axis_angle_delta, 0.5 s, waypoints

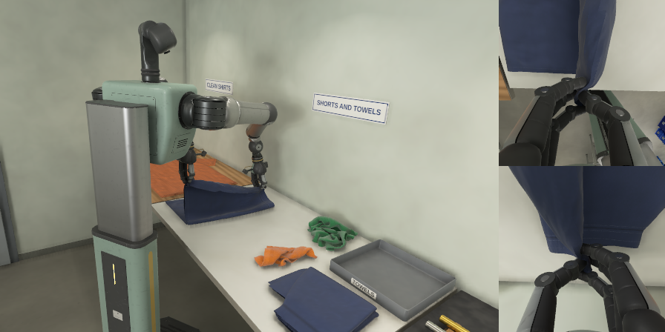R 650 -212 94, 8 -16 -98, 51 85 -10, 0, tips 0 -2 141, 23 3 144, 0 16 148, -23 -4 142. L 293 8 203, -4 -7 -100, -52 -85 8, 0, tips 0 4 142, 23 -2 144, 0 -14 148, -23 4 141. Base. Camera -875 -817 722, 87 39 -30, 42 -91 5

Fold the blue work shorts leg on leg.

right position: -0.2 -0.2 0.1; rotation: 0.91 0.33 0.24 0.5; gripper: 0.0; thumb: 0.0 1.6 -1.0; index: 0.0 -0.6 -0.3; middle: 0.0 -1.9 -0.8; ring: 0.0 0.1 0.0
left position: -0.3 -0.2 0.1; rotation: 0.83 -0.56 -0.07 0.2; gripper: 0.0; thumb: 0.0 -1.6 -1.0; index: 0.0 0.7 -0.4; middle: 0.0 1.9 -0.7; ring: 0.0 0.1 0.0
base: 1.6 2.5 0.0
